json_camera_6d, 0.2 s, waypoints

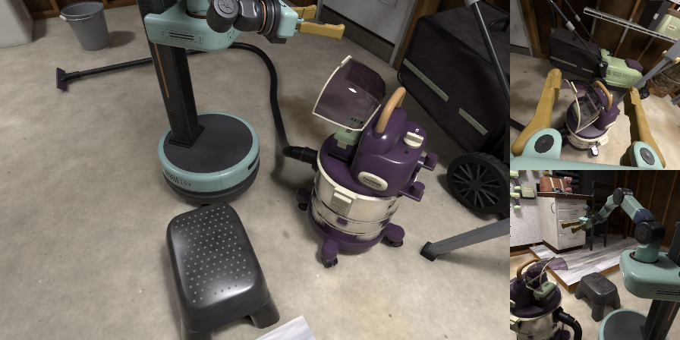R 145 -315 644, 91 -12 39, 36 68 -64, 100. Camera 1038, -1 -68 -73
{"arm": {"position": [0.145, -0.315, 0.644], "rotation": [0.188, -0.723, -0.665, 0.359, 0.681, -0.638], "gripper": 0.100}}

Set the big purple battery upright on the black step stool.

{"arm": {"position": [0.145, -0.300, 0.660], "rotation": [0.188, -0.722, -0.665, 0.359, 0.681, -0.638], "gripper": 0.100}}
